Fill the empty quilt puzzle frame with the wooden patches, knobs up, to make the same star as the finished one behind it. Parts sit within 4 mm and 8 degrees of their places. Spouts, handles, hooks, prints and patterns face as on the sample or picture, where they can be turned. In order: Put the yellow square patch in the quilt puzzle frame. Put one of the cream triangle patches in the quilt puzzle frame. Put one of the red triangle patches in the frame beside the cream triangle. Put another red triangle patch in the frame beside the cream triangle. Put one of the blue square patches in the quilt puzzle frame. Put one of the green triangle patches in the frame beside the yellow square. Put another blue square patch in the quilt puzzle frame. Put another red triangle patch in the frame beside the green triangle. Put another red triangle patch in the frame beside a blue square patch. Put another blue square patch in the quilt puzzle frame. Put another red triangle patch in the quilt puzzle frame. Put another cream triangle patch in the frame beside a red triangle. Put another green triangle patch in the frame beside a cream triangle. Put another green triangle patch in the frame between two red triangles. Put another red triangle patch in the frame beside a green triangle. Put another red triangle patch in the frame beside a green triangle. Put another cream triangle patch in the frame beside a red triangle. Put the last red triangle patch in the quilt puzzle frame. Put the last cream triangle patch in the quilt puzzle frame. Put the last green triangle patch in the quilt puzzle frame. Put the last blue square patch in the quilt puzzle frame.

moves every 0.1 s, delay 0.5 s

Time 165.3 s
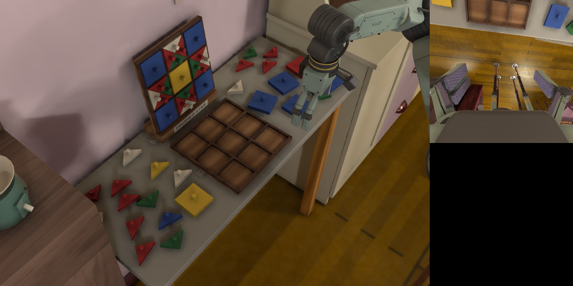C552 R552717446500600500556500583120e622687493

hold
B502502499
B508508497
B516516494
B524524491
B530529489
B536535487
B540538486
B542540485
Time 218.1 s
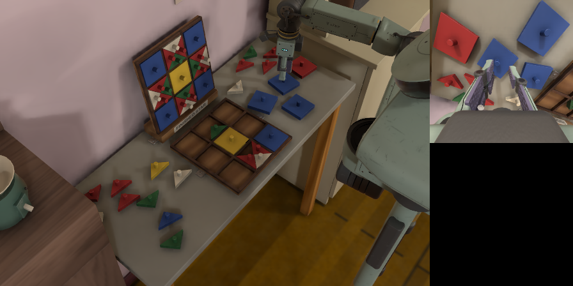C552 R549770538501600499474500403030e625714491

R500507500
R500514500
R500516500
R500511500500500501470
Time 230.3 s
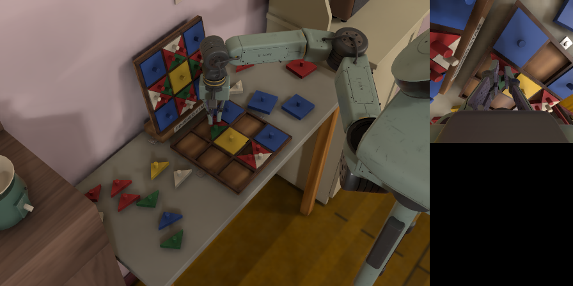C552 R493774493500600501600500492010e583719503

hold
R500501500500500500510
R500501500500500500508
hold
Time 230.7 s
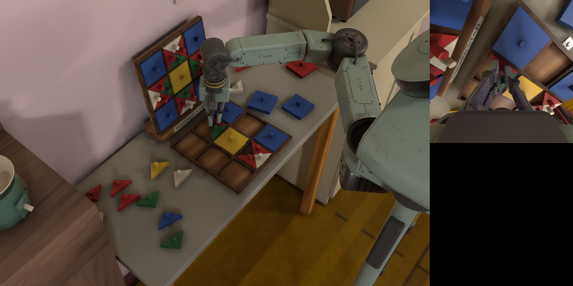C552 R493775493500600501600500492010e583720503

hold
hold
hold
R500495500
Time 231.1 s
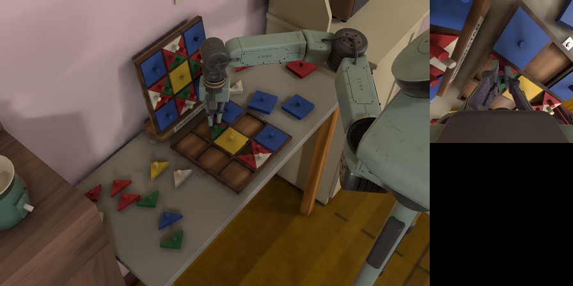C552 R493775493500600500600500492014e583720503

R500490501
R502485504
R505484510500500500512
R512488523
R519495537500499500500
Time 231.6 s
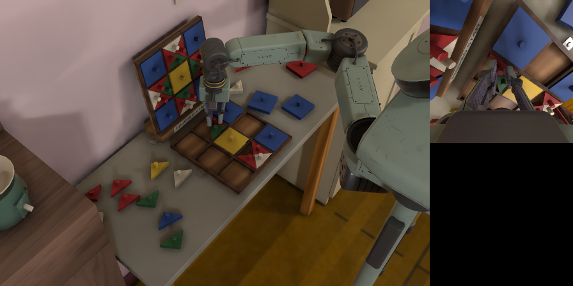C552 R493775493500600500600500492018e583720503

R525500551
R527501558500498500500
R526500563500498500500
R524500566
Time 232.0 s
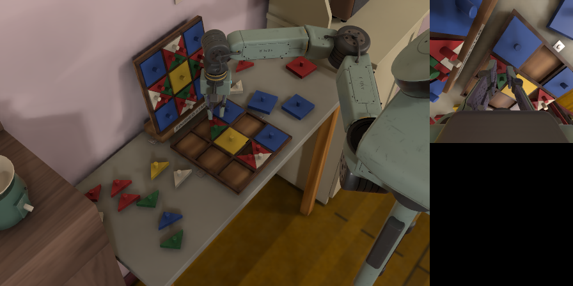C552 R495769497500600501600500492024e585717502

R522500569501498500500
R519500569
R516500567501498499500
R512500560
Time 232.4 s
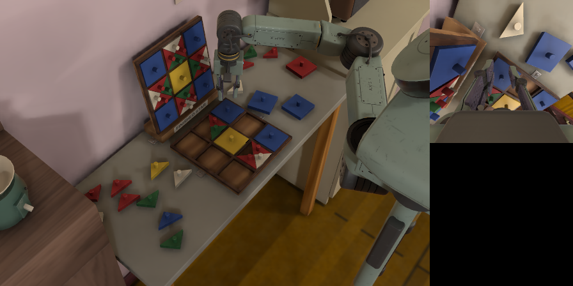C552 R506769520500600500600500495030e594719502

R508501545
R505503527502499500500
R502506513
R499506504
